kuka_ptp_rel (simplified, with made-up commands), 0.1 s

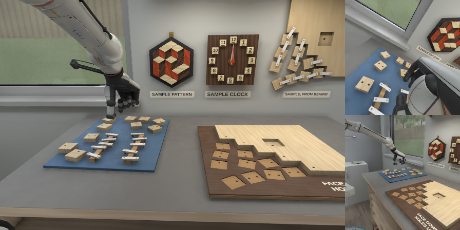R joints 22 14 101 -5 32 -3, 677 -215 120, 6 8 -99, 89 -47 1, 28, tips 24 32 155, 23 101 156, 9 62 105, -14 57 94, -30 56 85. Torso joints 524. Base. Camera -145 -185 389, 90 -28 -32, -30 -95 -1

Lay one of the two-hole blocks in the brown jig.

PTP_REL {A1 -1.89, A2 3.07, A3 -3.22, A4 -4.41, A5 0.62, A6 6.19}
